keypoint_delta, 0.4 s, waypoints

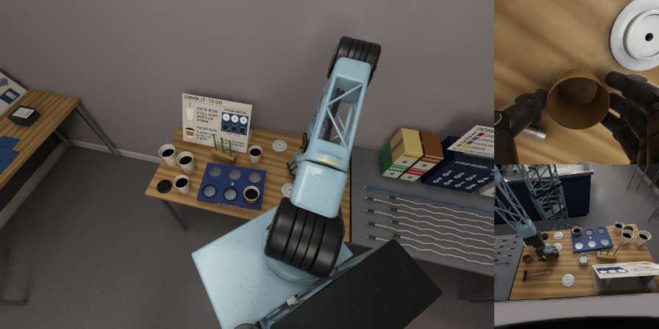R 304 1126 670, -1 100 0, -96 -1 -27, 72, tips 0 -47 176, 30 44 178, 0 48 178, -30 44 178. Base. Camera 1175, 0 84 54, 100 0 0

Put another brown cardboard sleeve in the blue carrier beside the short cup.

R500477500485500495514500503t500503500i500499500m500494500r500499500 B500500500
